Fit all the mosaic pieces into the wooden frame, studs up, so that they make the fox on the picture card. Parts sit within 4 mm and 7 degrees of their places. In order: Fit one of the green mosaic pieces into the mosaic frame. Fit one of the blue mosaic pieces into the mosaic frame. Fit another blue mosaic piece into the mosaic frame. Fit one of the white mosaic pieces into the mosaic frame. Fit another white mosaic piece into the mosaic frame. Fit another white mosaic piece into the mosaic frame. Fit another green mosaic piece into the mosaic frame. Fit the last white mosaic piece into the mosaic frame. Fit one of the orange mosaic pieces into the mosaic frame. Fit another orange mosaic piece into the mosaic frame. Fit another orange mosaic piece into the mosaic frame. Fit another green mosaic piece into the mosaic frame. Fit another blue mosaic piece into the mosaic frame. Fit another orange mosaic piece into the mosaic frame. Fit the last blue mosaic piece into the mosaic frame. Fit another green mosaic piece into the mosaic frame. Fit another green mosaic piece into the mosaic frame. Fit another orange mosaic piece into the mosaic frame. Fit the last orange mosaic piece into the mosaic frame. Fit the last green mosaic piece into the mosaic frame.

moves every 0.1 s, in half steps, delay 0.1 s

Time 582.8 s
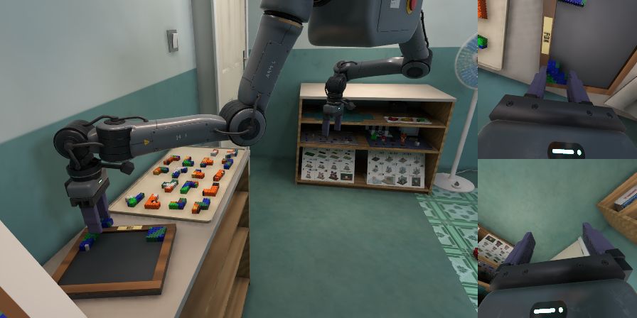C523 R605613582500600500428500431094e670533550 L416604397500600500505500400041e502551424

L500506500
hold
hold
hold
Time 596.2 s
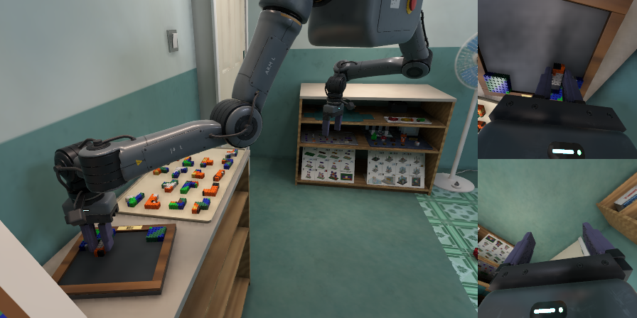C523 R605613583500600500428500431094e669533550 L420612387500600500400500496025e498547411

hold
L500482500
L498466503500498500540
L494468517500492500540
L489478536500480500540
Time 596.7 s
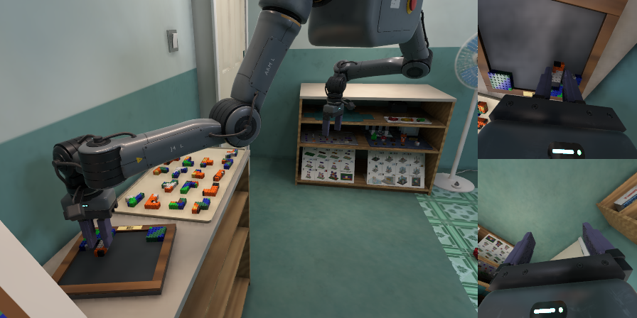C523 R605613582500600500428500431094e669533550 L420608387500600500400500495025e497547414

L483490565500460500540
L479498593500442500535
L483500610500432500500
L493500613500428500500
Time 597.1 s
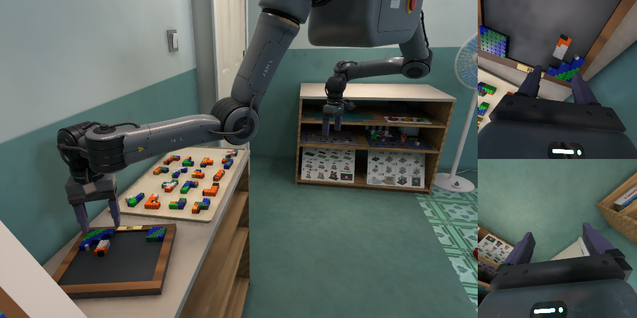C523 R605613582500600500428500431094e669533550 L416605401500600500406500467067e498549423

L507500610500428500500
L519500606500428500500
L531502605500430500500
L542502602500434500500
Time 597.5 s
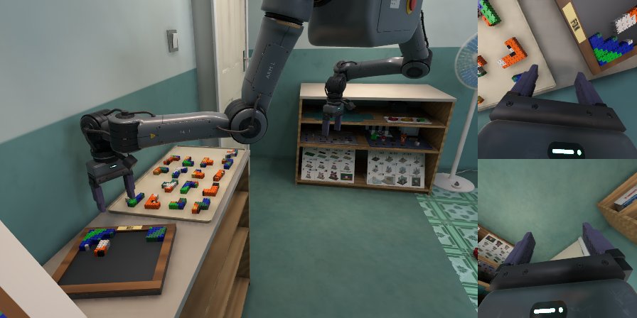C523 R605613583500600500428500431094e669533550 L417605425500600499438499421073e505552433

L556502599502448501500
L567502596503464499500
L578504591501480498500
L577506581
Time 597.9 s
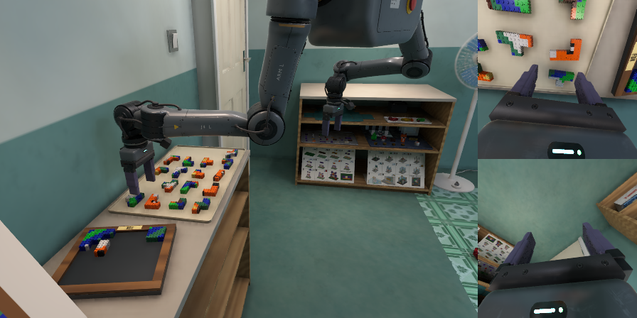C523 R605613583500600500428500431094e669533550 L429605448500600500475500403073e518555438

L563508561
L546510540
L523512519
L507512507
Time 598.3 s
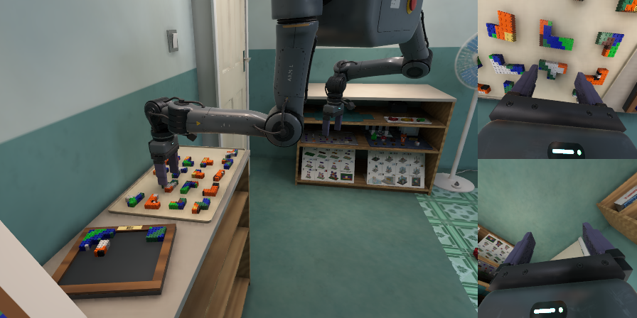C523 R605613583500600500428500431094e669533550 L444607462500600500477500403073e530557437

L502508501
L500504500
hold
hold
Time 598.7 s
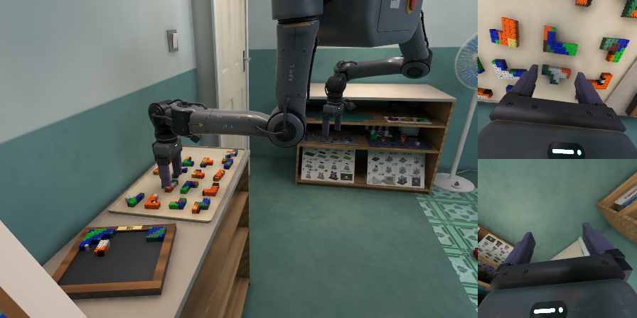C523 R605613583500600500428500431094e669533550 L445609463500600500477500403073e531557437

hold
L502510501
L502520501
L502522501
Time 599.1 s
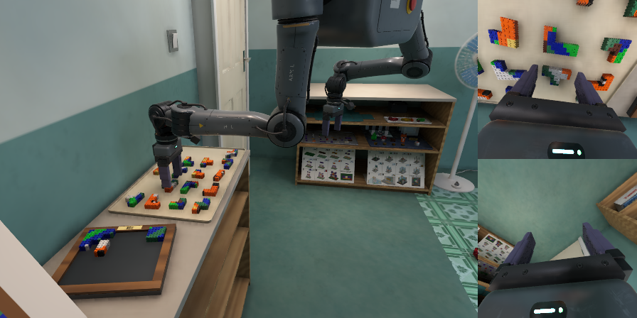C523 R605613583500600500428500431094e669533550 L445610463500600500477500403073e531557437

L501520503
L500516500
L501510498
L500504500
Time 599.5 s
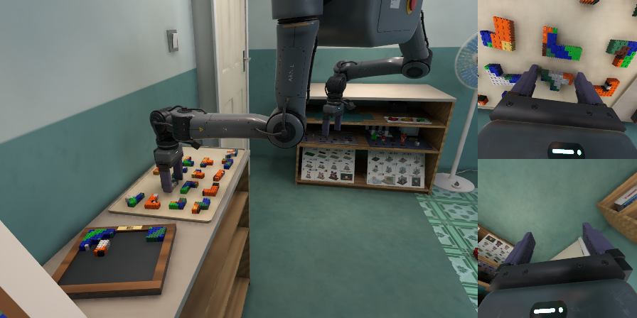C523 R605613583500600500428500431094e669533550 L445614463500600500477500403073e530557435

hold
hold
L500500500500500500477
hold
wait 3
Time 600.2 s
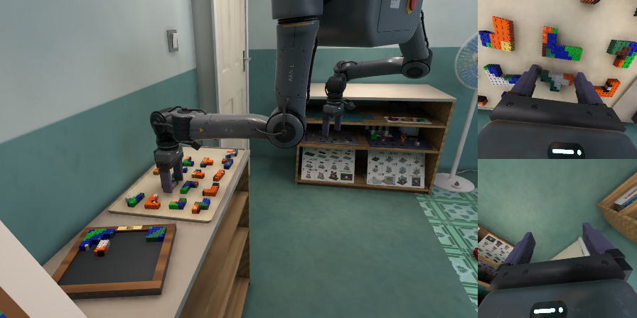C523 R605613583500600500428500431094e669533550 L445615464500600500477500403073e530557435

hold
hold
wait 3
L500480500
L498460496
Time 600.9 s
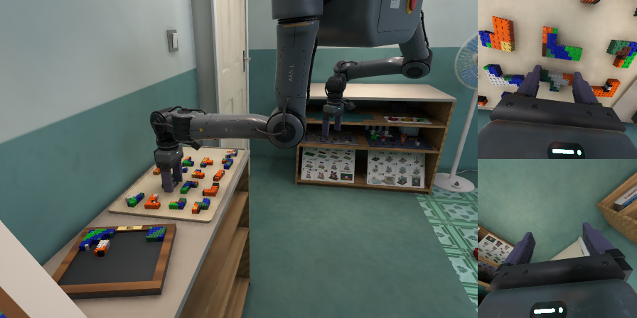C523 R605613583500600500428500431094e669533550 L445615464500600500477500403062e530557435

L490456486500498500500
L479462473500496500500
L463470446500494500500
L449478419500490500500
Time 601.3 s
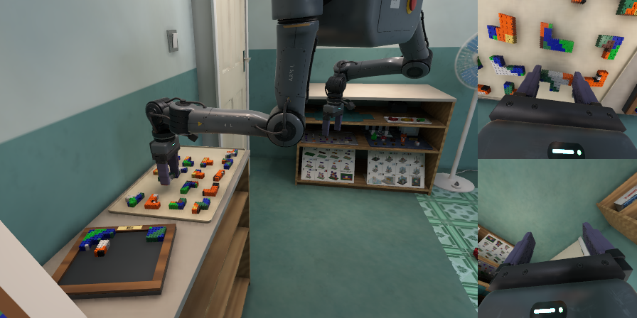C523 R605613583500600500428500431094e669533550 L443606460500600500479500402062e530557438

L447484403500488500500
L450490398497488501500
L460496395497488501500
L467500394500488500500
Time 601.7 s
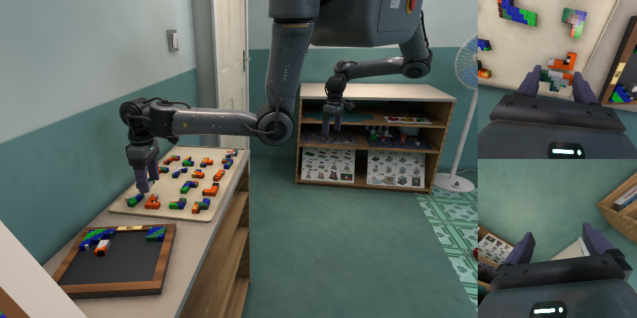C523 R605613583500600500428500431094e670533550 L432602440500600500487500401062e521556438

L477504394500488500500
L482504392499488502500
L492508391499488502500
L499512396498488499500
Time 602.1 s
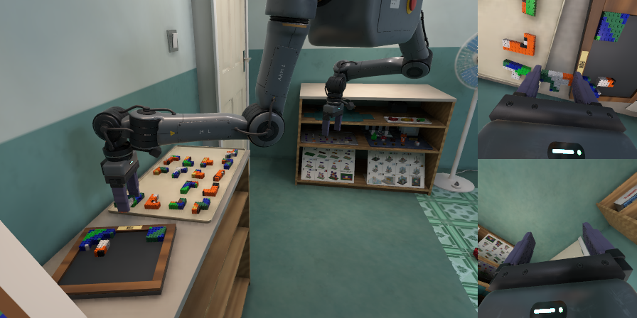C523 R605613583500600500428500431094e670533550 L426603416500600501496501400062e514555433

L504510415498490499500
L506506438499492502500
L505506465
L501504487
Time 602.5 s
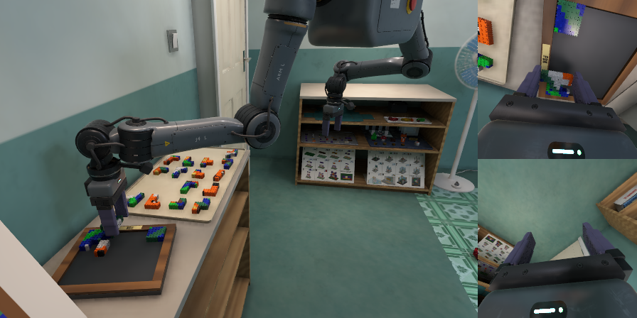C523 R605613582500600500428500431094e670533550 L426605397500600500504500400062e511554428

L499500497
hold
hold
hold
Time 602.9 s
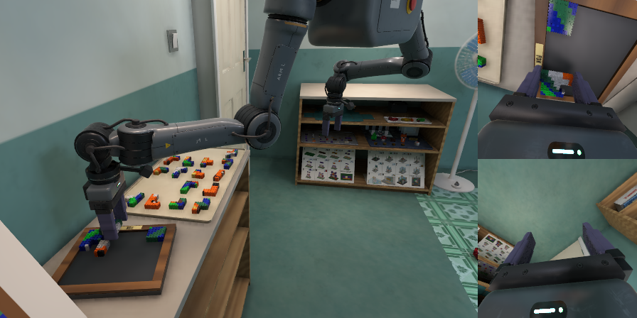C523 R605613583500600500428500431094e669533550 L426605395500600500505500400062e511554427

L500508500
L501514498
L503516499
L502514501
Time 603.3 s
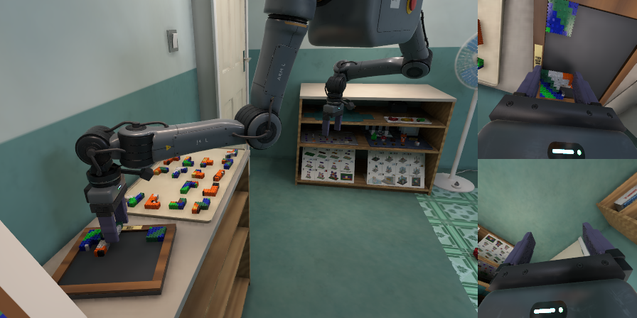C523 R605613583500600500428500431094e669533550 L427607395500600500504500400062e511554427

L499514502
L498514499
L498512499
L497510501
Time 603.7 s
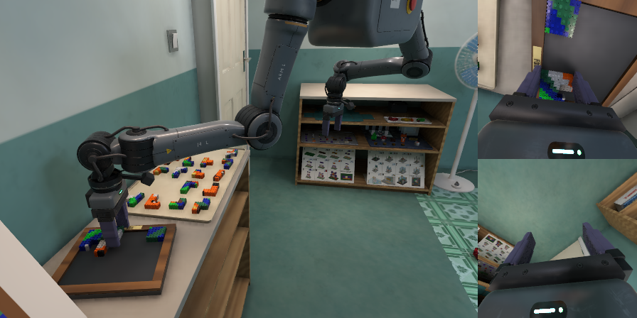C523 R605613583500600500428500431094e669533550 L427611395500600500504500400062e511554426

L499508502
L500504500
L500502500
hold
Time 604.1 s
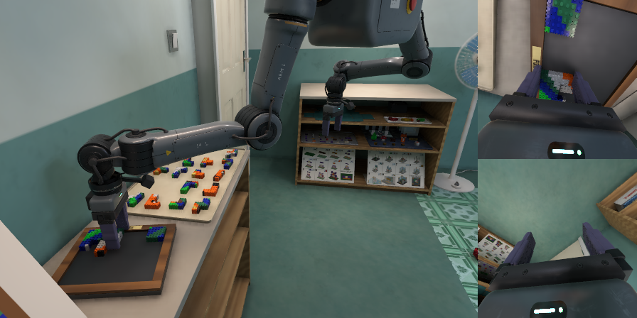C523 R605613583500600500428500431094e669533550 L426612395500600500504500400062e511554426

hold
L500500500500500500510
L500500500500500500505
hold
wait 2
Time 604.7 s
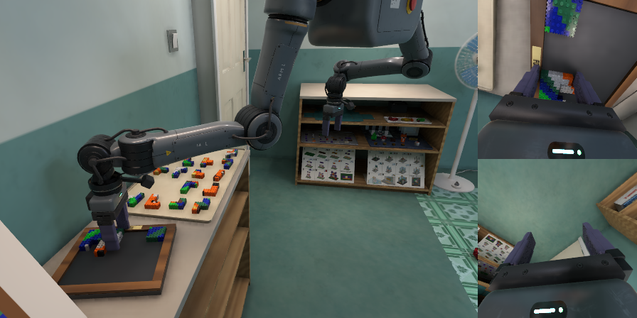C523 R605613583500600500428500431094e669533550 L426612395500600500504500400072e511554426

hold
hold
hold
L500482500
L502464504500500500465
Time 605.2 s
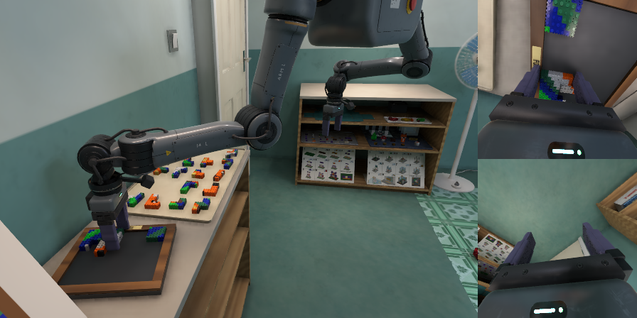C523 R605613583500600500428500431094e669533550 L426612395500600500504500400067e511554426

L508460514500496500500
L514466530501492498500
L528478560501482498500
L542486588500474500500
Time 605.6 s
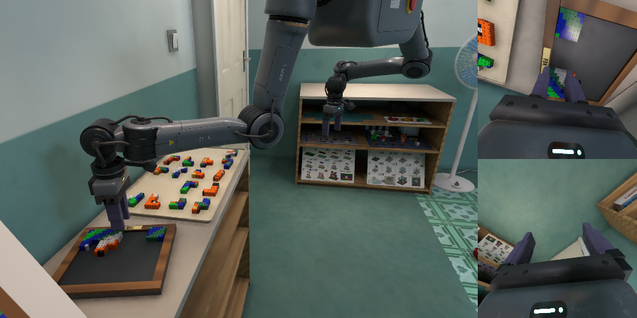C523 R605613582500600500428500431094e669533550 L429603400500600500510500400032e513554429

L551494603500472500500e566510534
L554500607500470500500e567506525
L551502607500468500500
L553502608501468498500
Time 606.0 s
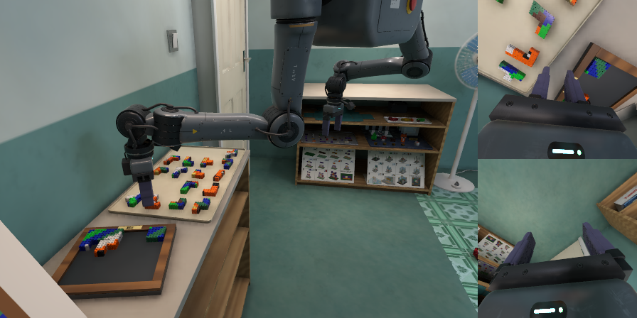C523 R605613583500600500428500431094e669533550 L440602423500600500532500405032e527556436

L553500608501470498500
L551500607500470500500
L553502608500468500500
L553502608503468499500
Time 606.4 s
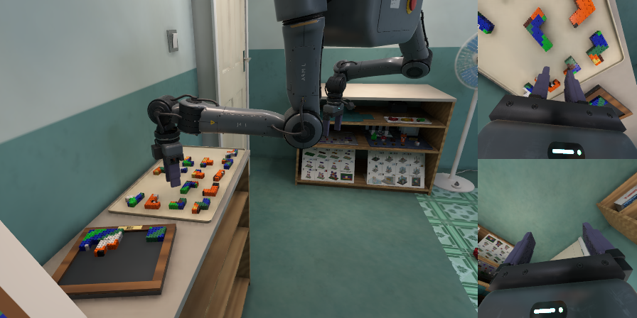C523 R605613583500600500428500431094e669533550 L452602447500600499554499416032e540556433

L550500609503470499500
L550500609500470500500
L551502607500470500500
L551502607503470499500
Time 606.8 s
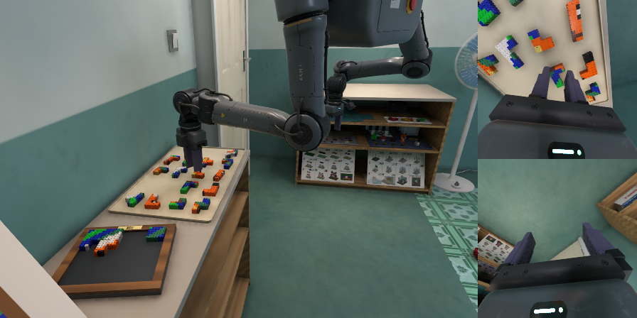C523 R605613583500600500428500431094e669533550 L464602472500600499572500431032e542556427

L551500610503468499500
L551500610500468500500
L551502607500470500500
L551502607501470498500
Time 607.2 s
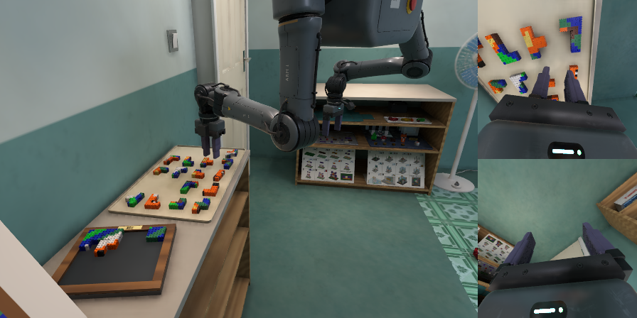C523 R605613583500600500428500431094e669533550 L476602496500600500587500450032e534556426

L551500610501470498500
L551500607500470500500
L550504602502470501500
L545510594502472501500
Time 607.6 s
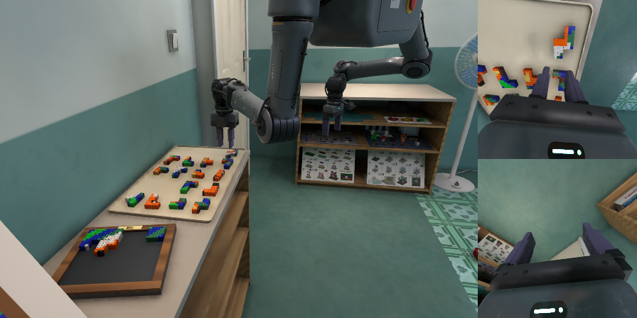C523 R605613583500600500428500431094e669533550 L487602520500600499596500472032e524556437

L535516572500478500500
L524518548501484498500
L511520524
L505520508
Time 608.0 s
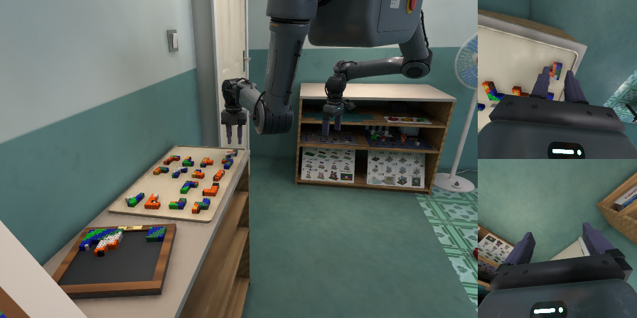C523 R605613583500600500428500431094e669533550 L494606535500600500599500487032e523555450

L500516500
L500508500
L500504500500498500500
hold
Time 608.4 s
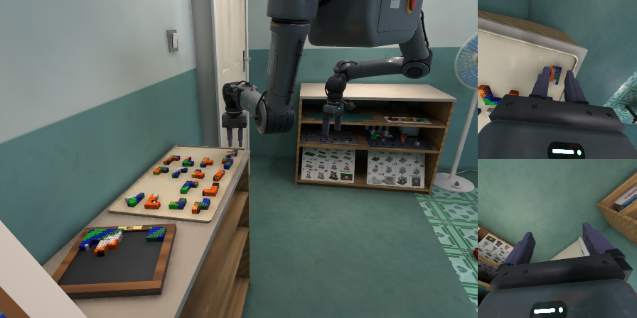C523 R605613583500600500428500431094e669533550 L494609535500600500599500487032e524554451

hold
hold
L499508502500502500500
L497518501
L499522502
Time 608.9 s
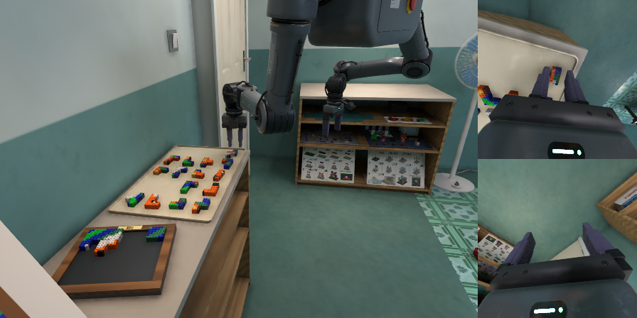C523 R605613583500600500428500431094e669533550 L494610535500600500599500488032e524554451

L500522500
L500516500
L500508500
L500504500
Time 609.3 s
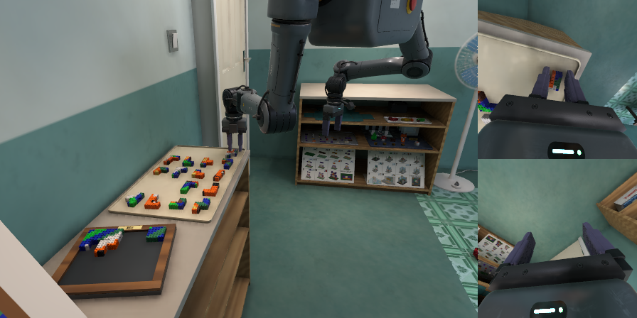C523 R605613583500600500428500431094e669533550 L494614535500600500599500487032e525554452

hold
hold
L500500500500502500478
hold
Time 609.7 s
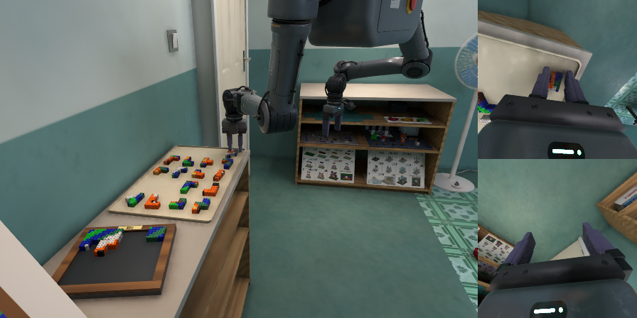C523 R605613583500600500428500431094e669533550 L494615535500600500599500487032e526554452

hold
hold
hold
hold
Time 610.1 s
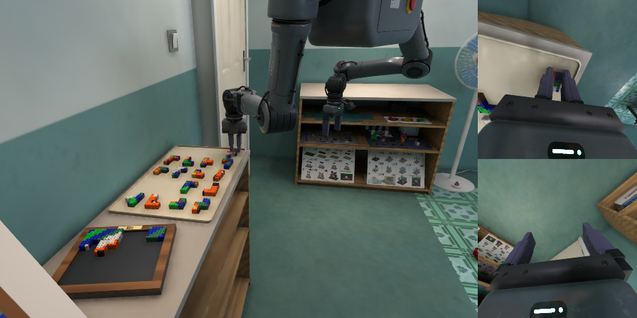C523 R605613583500600500428500431094e669533550 L494615535500600500599500486020e526554452

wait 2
L500480500
L497464498
L487462487
L473466471500500500500
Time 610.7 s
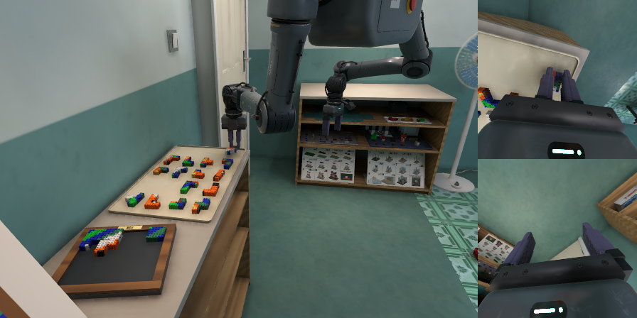C523 R605613583500600500428500431094e669533550 L493609535500600500599500487020e524554451

L451478446
L428490422e504508453
L420496410500506500500
L417498403500518500500
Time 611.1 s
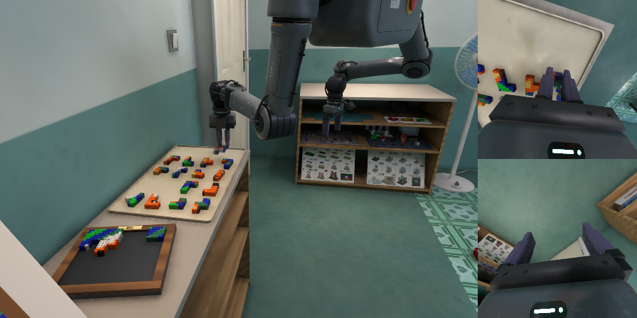C523 R605613583500600500428500431094e669533550 L481605521500600501599500486020e523556443

L419500402499536502500
L422500402499552502500
L425500401499560502500
L428502401499564502500
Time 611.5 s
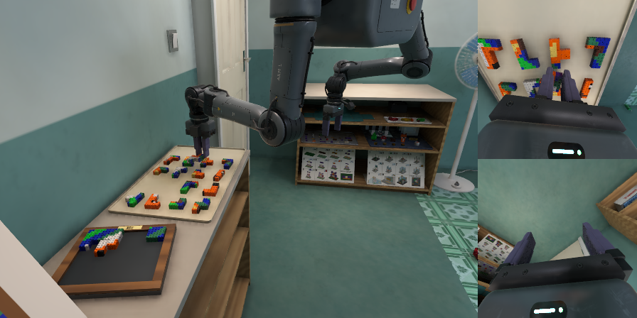C523 R605613583500600500428500431094e670533550 L463605499500600501590500456020e527557436

L429500402500564500500
L432500401498564499500
L436500399497564501500
L439500398499564502500
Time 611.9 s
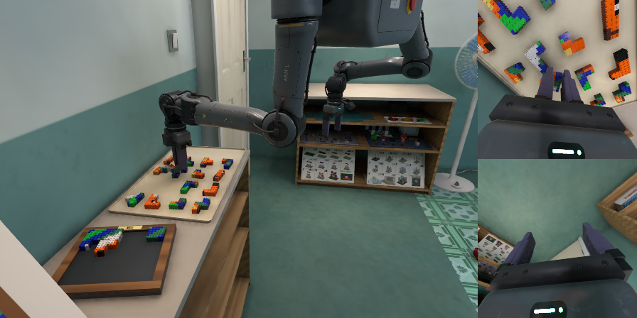C523 R605613583500600500428500431094e670533550 L447605477501600500558500418020e529557437

L442500397499564502500
L443500398500564500500
L446498398500564500500
L449498397499564502500
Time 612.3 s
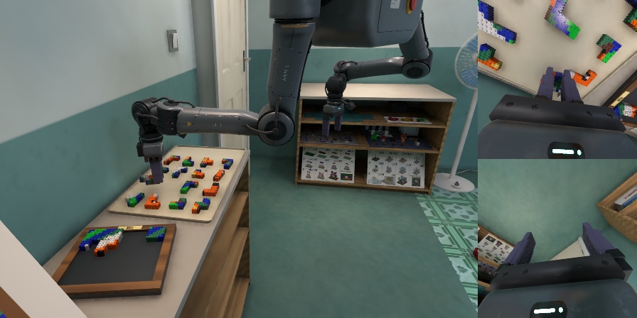C523 R605613583500600500428500431094e670533550 L434605453501600501511501401020e524556439

L453500395497564501500
L455500394497566501500
L458498394500564500500
L461498396500564500500e436482470
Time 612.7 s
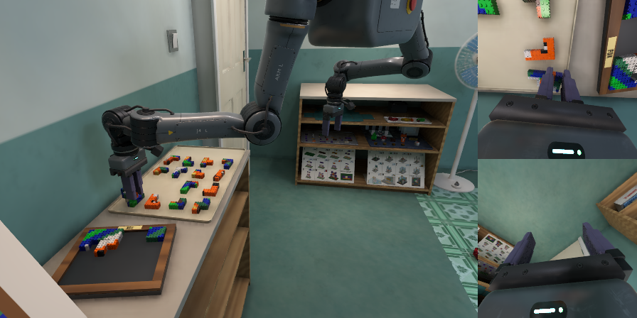C523 R605613583500600500428500431094e670533550 L424605430500600500462500408020e513555437

L464500395499564502500
L466500392500564500500
L469500391500564500500
L471498392499564502500
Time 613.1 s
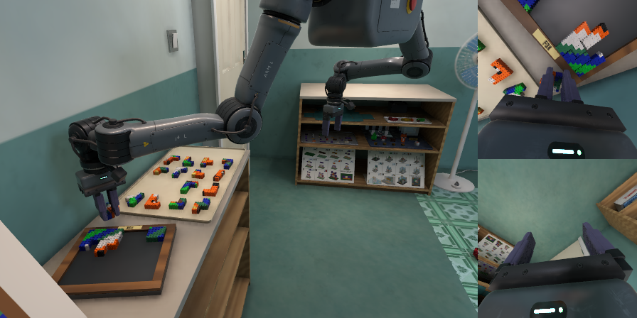C523 R605613583500600500428500431094e669533550 L416605406500600500422501437020e499550427

L477500394499562502500
L480500400500560500500
L485500418500550500500
L489498439499538502500
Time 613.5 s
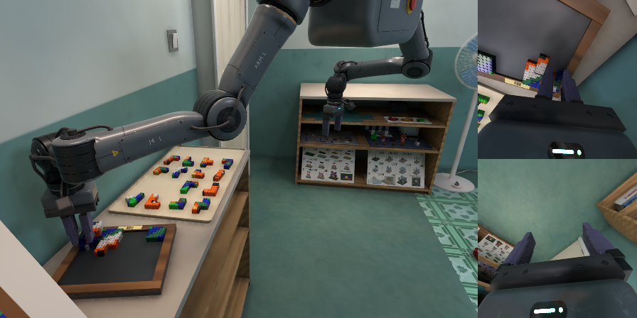C523 R605613582500600500428500431094e670533550 L411605383500600500402500480020e489541409

L494500468499522502500
L499502487500508500500
hold
hold
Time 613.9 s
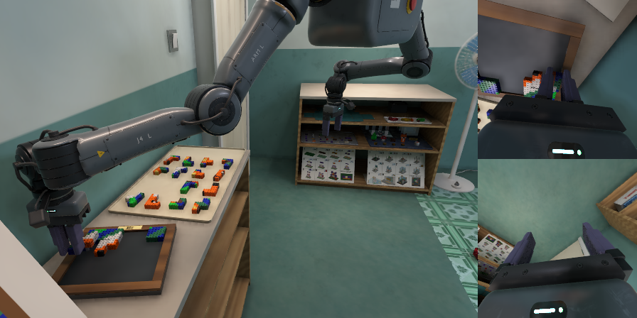C523 R605613583500600500428500431094e670533550 L410606377500600500400500494020e487536400

L500498500500500500500
hold
L500502500
L501508498
L501514498
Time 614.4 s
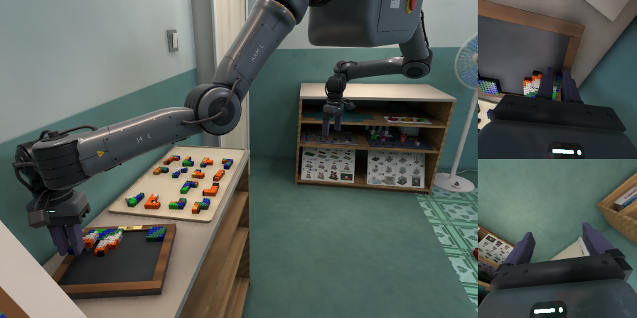C523 R605613583500600500428500431094e669533550 L410606377500600500400500494020e487536400

L500516500
L500514500
L500514500
L500514500
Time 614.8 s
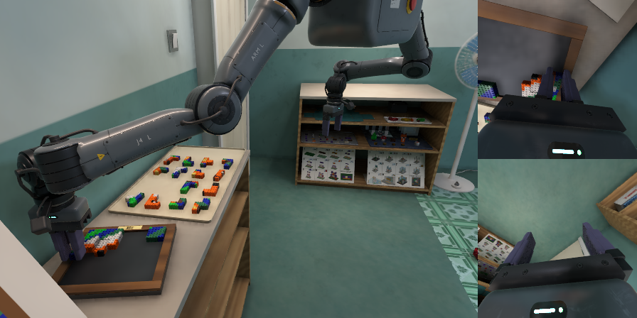C523 R605613583500600500428500431094e669533550 L410609376500600500400500494020e487535399

L499512502
L499510502
L499506502
L499504502
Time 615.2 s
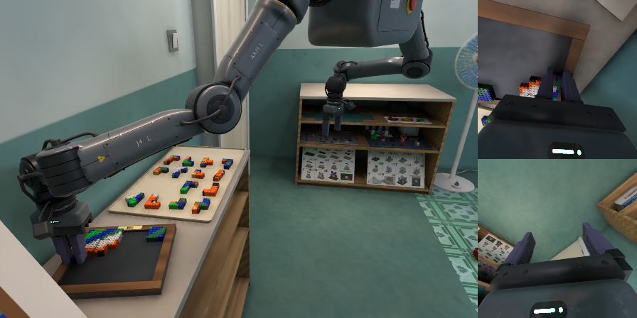C523 R605613583500600500428500431094e669533550 L410612377500600500400500494020e487535398

L500502500
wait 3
L500500500500500500510
L500500500500500500505
hold
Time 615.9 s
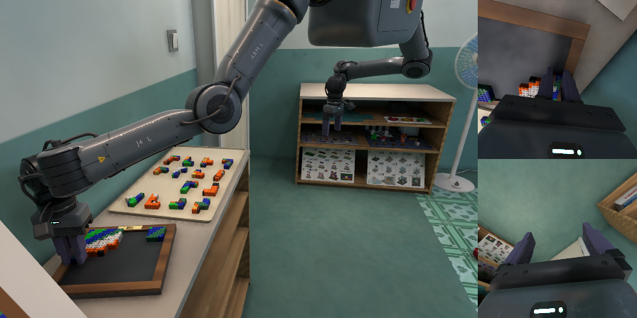C523 R605613583500600500428500431094e669533550 L410612377500600500400500494020e487535398

hold
hold
hold
hold
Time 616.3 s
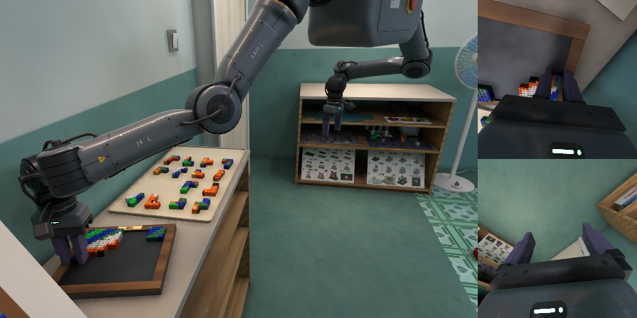C523 R605613583500600500428500431094e669533550 L410612377500600500400500494025e487535398

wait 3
L500482500
L500464504500502500528
L501466517
L506478539500504500500
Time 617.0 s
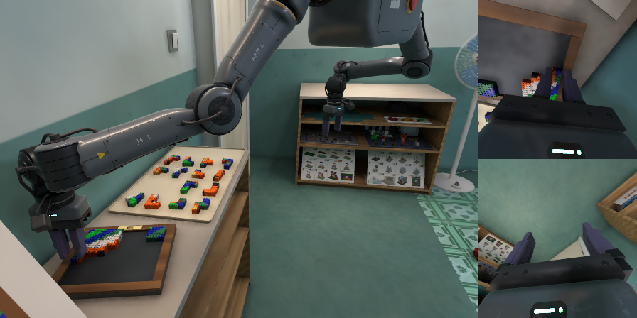C523 R605613582500600500428500431094e669533550 L410607377499600500400499495025e487535399

L512490576500510500500
L515500608499516497500
L515502627499518497500e519540594
L513500633500518500500e527538600
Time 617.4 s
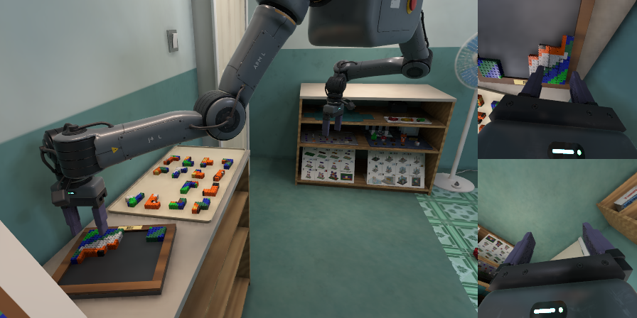C523 R605613583500600500428500431094e669533550 L412605396500600499400500504053e489542411

L517502635500518500500e531530590
L517502631501518498500e529520575
L516504626501516498500e524512560
L512506616500516500500e517508544
